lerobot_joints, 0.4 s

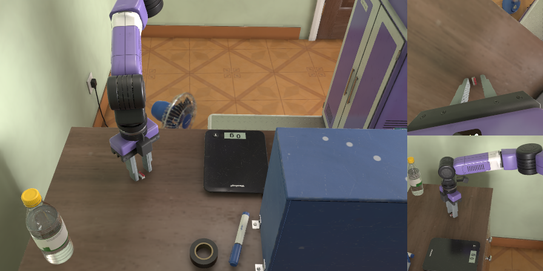R joints -43 77 -92 54 81 -81 -39, 548 618 778, 0 0 -100, -69 -73 0, 32. Torso joints 363. Camera 375 1255 1563, 1 -70 -71, -100 -2 0
{"j1.pos": -42.9, "j2.pos": 77.4, "j3.pos": -91.8, "j4.pos": 54.2, "j5.pos": 80.7, "j6.pos": -81.2, "j7.pos": -38.6, "grip.pos": 29, "t1.pos": 363.1}

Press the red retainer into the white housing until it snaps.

{"j1.pos": -41.6, "j2.pos": 82.4, "j3.pos": -91.0, "j4.pos": 57.9, "j5.pos": 84.1, "j6.pos": -85.1, "j7.pos": -36.7, "grip.pos": 72, "t1.pos": 363.0}
